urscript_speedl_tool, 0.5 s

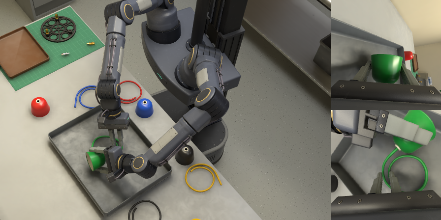R -84 1573 910, 15 87 -47, -96 24 13, 17. L -159 1567 835, -79 49 36, -22 -79 57, 69. Camera 1630, 5 83 56, 100 -6 0

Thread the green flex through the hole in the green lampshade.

speedl(in_tool([-0.031, -0.015, 0.008, -0.08, -0.21, -0.51]), a=5) # right
rq_move(215) # right
speedl(in_tool([0.000, 0.000, 0.000, 0.00, 0.00, 0.00]), a=5) # left
rq_move(119) # left
